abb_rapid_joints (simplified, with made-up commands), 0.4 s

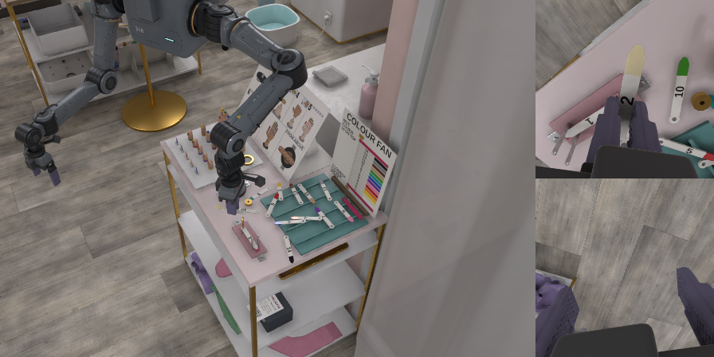R joints 16 0 2 76 -2 -92 0, 526 -261 696, 0 0 -100, 0 -100 0, 94. L joints 95 75 -111 90 -74 1 28, 429 527 874, 0 0 -100, -98 -22 0, 13. Torso joints 478. Base. Camera 1297 1164 2097, -60 -36 -71, -51 86 0
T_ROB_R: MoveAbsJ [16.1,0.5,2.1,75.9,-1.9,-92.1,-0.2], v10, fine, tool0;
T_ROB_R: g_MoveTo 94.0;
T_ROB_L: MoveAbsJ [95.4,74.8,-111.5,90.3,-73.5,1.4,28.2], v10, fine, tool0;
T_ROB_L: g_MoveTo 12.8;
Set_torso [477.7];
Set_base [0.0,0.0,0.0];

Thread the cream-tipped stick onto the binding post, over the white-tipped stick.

T_ROB_L: MoveAbsJ [91.5,74.2,-106.8,85.9,-74.6,1.5,63.5], v50, fine, tool0;
T_ROB_L: g_MoveTo 0.0;
